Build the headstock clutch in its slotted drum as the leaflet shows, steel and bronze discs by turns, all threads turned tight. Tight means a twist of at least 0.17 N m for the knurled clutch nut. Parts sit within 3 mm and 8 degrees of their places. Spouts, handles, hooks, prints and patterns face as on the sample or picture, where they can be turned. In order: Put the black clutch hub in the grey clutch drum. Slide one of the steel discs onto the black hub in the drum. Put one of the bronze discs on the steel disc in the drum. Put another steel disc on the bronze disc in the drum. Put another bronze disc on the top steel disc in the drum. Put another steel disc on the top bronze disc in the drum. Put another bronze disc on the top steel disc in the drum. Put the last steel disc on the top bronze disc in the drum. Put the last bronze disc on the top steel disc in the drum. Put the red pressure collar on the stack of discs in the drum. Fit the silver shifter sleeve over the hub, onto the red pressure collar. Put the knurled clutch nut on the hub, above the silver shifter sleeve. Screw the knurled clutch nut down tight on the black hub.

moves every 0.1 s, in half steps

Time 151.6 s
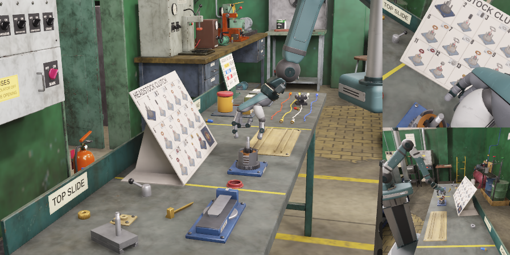C514 R540601637493597477405500530039t515509624i515584626m507543574e606471644

R476466435502484500500
R470486414502480500500
R469500408502478500500
R472526414502480500500
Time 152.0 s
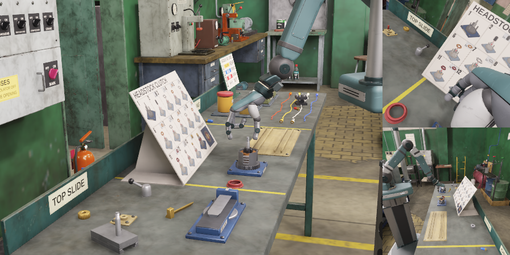C514 R534599619497598478401500515040t515509624i515584626m507544574e607471637

R476550423502484500500
R478566433500486500500
R482570444500488502500
R490558459500490502500
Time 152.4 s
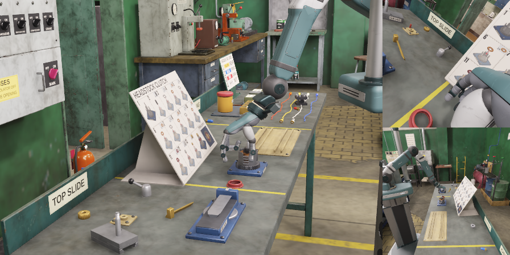C514 R529612607500598479400501505040t515509624i515584626m507544575e598483629

R494542473500494500500
R497522486
R501508496
hold
